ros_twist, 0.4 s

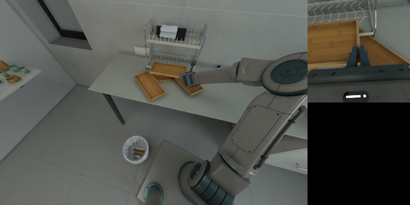R 639 266 904, 80 22 -56, 25 -97 -2, 6. Base. Head 29 55. Camera -13 185 1414, 50 28 -82, 48 -88 0

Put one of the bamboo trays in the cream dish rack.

twist: {linear: {x: 0.184, y: 0.065, z: -0.013}, angular: {x: 0.01, y: 0.00, z: -0.04}}
gripper: {position: 0.000}
cmd_vel: {linear: {x: 0.000, y: 0.000}, angular: {z: 0.000}}
head: {pan: 0.00, tilt: 0.00}
